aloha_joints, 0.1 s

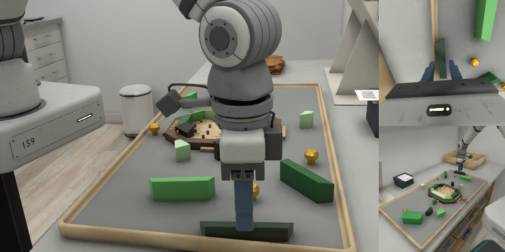R joints 9 45 89 0 46 148, 654 -94 55, 0 0 -100, -39 92 0, 36. Torso joints 505. Camera 832 -497 340, -50 79 -35, 86 51 -7
[0.158, 0.791, 1.555, 0.005, 0.796, 2.579, 0.33, 0.505]

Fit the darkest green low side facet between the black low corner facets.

[0.156, 0.814, 1.553, 0.006, 0.773, 2.580, 0.33, 0.506]
